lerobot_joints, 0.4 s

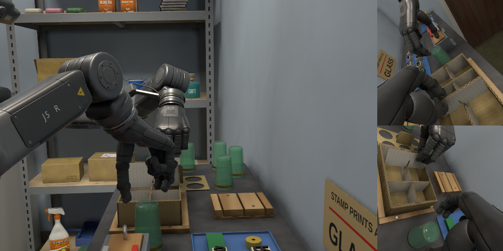R joints 97 56 -64 117 87 -74 16, 487 -161 112, 0 0 -100, 70 71 0, 62, tips 15 8 124, 24 85 125, 6 85 125, -10 40 66, -21 39 59. L joints 92 31 -61 92 104 -78 -30, 513 35 100, -4 -9 -100, -1 100 -9, 0, tips 15 -40 124, 23 -53 125, 7 -53 125, -10 -42 56, -22 -42 51. Torso joints 147. Base. Camera 552 -802 328, 2 99 -16, 100 -3 -2
{"right_j1.pos": 97.4, "right_j2.pos": 56.2, "right_j3.pos": -64.4, "right_j4.pos": 117.4, "right_j5.pos": 87.1, "right_j6.pos": -74.3, "right_j7.pos": 15.8, "right_grip.pos": 65, "right_thumb_x.pos": 15.1, "right_thumb_y.pos": 8.1, "right_thumb_z.pos": 124.4, "right_index_x.pos": 23.8, "right_index_y.pos": 85.4, "right_index_z.pos": 125.4, "right_middle_x.pos": 6.0, "right_middle_y.pos": 85.5, "right_middle_z.pos": 125.4, "right_ring_x.pos": -9.9, "right_ring_y.pos": 40.3, "right_ring_z.pos": 66.0, "right_little_x.pos": -21.5, "right_little_y.pos": 39.0, "right_little_z.pos": 59.4, "left_j1.pos": 92.2, "left_j2.pos": 31.2, "left_j3.pos": -61.0, "left_j4.pos": 91.5, "left_j5.pos": 104.3, "left_j6.pos": -78.1, "left_j7.pos": -29.9, "left_grip.pos": 0, "left_thumb_x.pos": 15.0, "left_thumb_y.pos": -40.4, "left_thumb_z.pos": 123.9, "left_index_x.pos": 23.3, "left_index_y.pos": -53.3, "left_index_z.pos": 125.3, "left_middle_x.pos": 6.9, "left_middle_y.pos": -53.4, "left_middle_z.pos": 124.6, "left_ring_x.pos": -9.9, "left_ring_y.pos": -42.0, "left_ring_z.pos": 56.0, "left_little_x.pos": -21.8, "left_little_y.pos": -42.0, "left_little_z.pos": 50.8, "t1.pos": 146.6, "forward.pos": 0.0, "left.pos": 0.0, "turn_left.pos": 0.0}

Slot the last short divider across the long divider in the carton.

{"right_j1.pos": 97.4, "right_j2.pos": 56.3, "right_j3.pos": -64.4, "right_j4.pos": 117.4, "right_j5.pos": 87.1, "right_j6.pos": -74.4, "right_j7.pos": 15.8, "right_grip.pos": 65, "right_thumb_x.pos": 15.3, "right_thumb_y.pos": 7.8, "right_thumb_z.pos": 124.4, "right_index_x.pos": 23.8, "right_index_y.pos": 85.7, "right_index_z.pos": 125.6, "right_middle_x.pos": 6.0, "right_middle_y.pos": 85.7, "right_middle_z.pos": 125.4, "right_ring_x.pos": -10.0, "right_ring_y.pos": 39.9, "right_ring_z.pos": 65.4, "right_little_x.pos": -21.1, "right_little_y.pos": 38.9, "right_little_z.pos": 58.7, "left_j1.pos": 88.4, "left_j2.pos": 32.4, "left_j3.pos": -63.4, "left_j4.pos": 93.0, "left_j5.pos": 102.4, "left_j6.pos": -74.2, "left_j7.pos": -32.0, "left_grip.pos": 0, "left_thumb_x.pos": 16.1, "left_thumb_y.pos": -55.3, "left_thumb_z.pos": 118.0, "left_index_x.pos": 21.6, "left_index_y.pos": -45.3, "left_index_z.pos": 122.2, "left_middle_x.pos": 6.0, "left_middle_y.pos": -46.5, "left_middle_z.pos": 121.1, "left_ring_x.pos": -10.4, "left_ring_y.pos": -41.5, "left_ring_z.pos": 56.6, "left_little_x.pos": -21.5, "left_little_y.pos": -42.0, "left_little_z.pos": 50.7, "t1.pos": 146.4, "forward.pos": 0.0, "left.pos": -0.2, "turn_left.pos": 0.0}
